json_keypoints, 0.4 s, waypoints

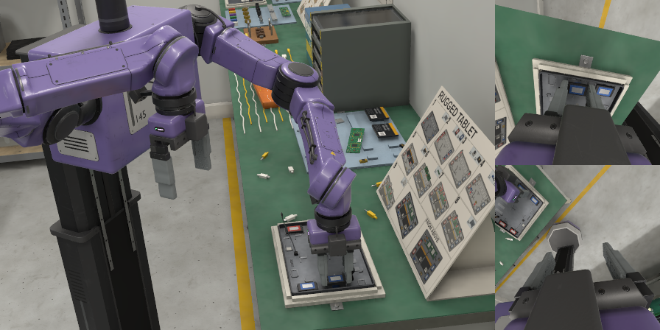R 369 -249 333, 0 0 -100, 0 -100 0, 94. L 543 -44 39, 1 1 -100, -84 -55 -1, 37. Base. Camera 1003 -1065 882, -47 75 -46, 87 49 -8
{"right": {"points": [368.7, -248.7, 453.5, 368.9, -191.6, 333.5, 369.0, -305.6, 333.4]}, "left": {"points": [542.1, -45.0, 159.0, 519.3, -59.9, 38.7, 567.0, -28.5, 39.3]}, "base": [0.0, 0.0, 0.000]}

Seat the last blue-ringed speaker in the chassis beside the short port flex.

{"right": {"points": [369.4, -248.7, 453.0, 369.6, -191.5, 333.1, 369.7, -305.5, 332.9]}, "left": {"points": [542.6, -44.7, 147.0, 520.7, -58.9, 26.9, 565.0, -29.9, 27.1]}}
